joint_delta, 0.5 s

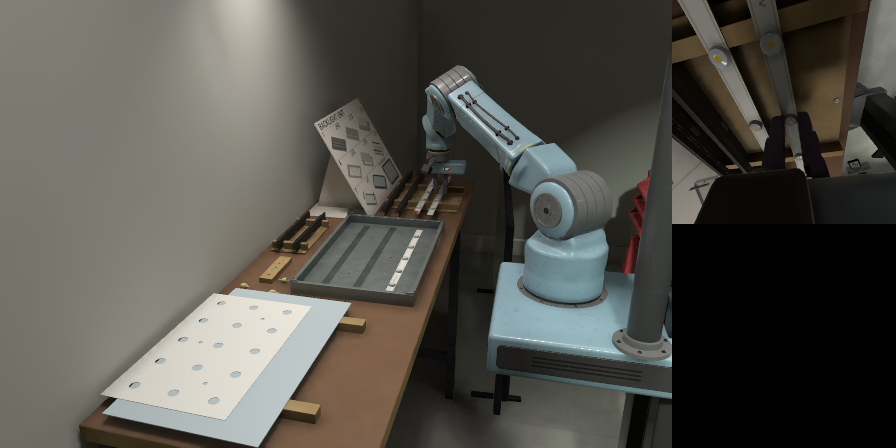R joints 44 62 -33 67 14 70 -8, 390 -564 36, -1 -1 -100, -100 0 1, 14. Torso joints 529. Base. Camera 138 1160 583, 29 -89 -35, -95 -30 -3

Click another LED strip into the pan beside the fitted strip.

R497485498510493506496486 B500500500
